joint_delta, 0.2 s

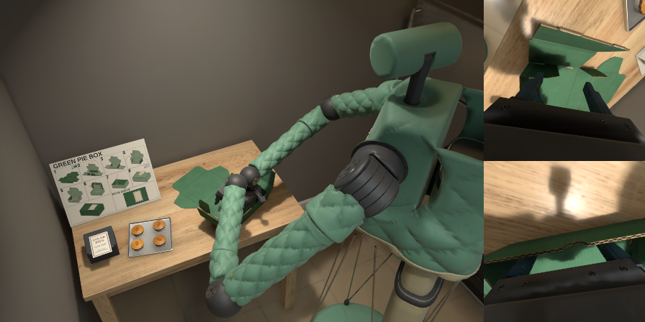R joints 50 31 -90 99 52 -76 79, 618 -44 15, 0 0 -100, 11 99 0, 106. L joints 35 35 -67 109 27 -80 -32, 673 79 103, 36 -5 -93, 92 -12 37, 78. Torso joints 931. Base. Camera -87 1062 1466, 42 -62 -66, -85 -53 -3

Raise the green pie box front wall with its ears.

R499492491488495490499501 L504492500479496513493501 T499 B500500500
